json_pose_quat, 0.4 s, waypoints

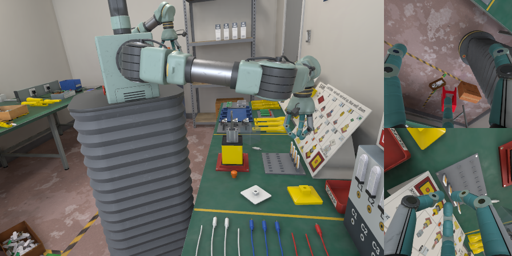R 571 -279 160, -1 0 -100, -9 100 0, 14, tips 0 -16 146, 12 7 146, -12 7 146. L 304 450 432, 0 0 -100, 50 -87 0, 142, tips 0 82 147, 71 -41 147, -71 -41 147. Base. Camera -35 -911 532, 28 89 -37, 94 -33 -8
{"right": {"position": [0.571, -0.279, 0.160], "rotation": [0.005, 0.047, -0.999, -0.002], "gripper": 0.014, "thumb": [0.000, -0.016, 0.146], "index": [0.012, 0.007, 0.146], "middle": [-0.012, 0.007, 0.146]}, "left": {"position": [0.304, 0.450, 0.432], "rotation": [0.000, 0.966, 0.259, 0.001], "gripper": 0.142, "thumb": [0.000, 0.082, 0.147], "index": [0.071, -0.041, 0.147], "middle": [-0.071, -0.041, 0.147]}, "base": [0.000, 0.000, 0.000]}

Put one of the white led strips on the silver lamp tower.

{"right": {"position": [0.580, -0.287, 0.120], "rotation": [-0.001, 0.000, -1.000, 0.003], "gripper": 0.017, "thumb": [0.000, -0.016, 0.147], "index": [0.015, 0.009, 0.147], "middle": [-0.014, 0.009, 0.147]}}
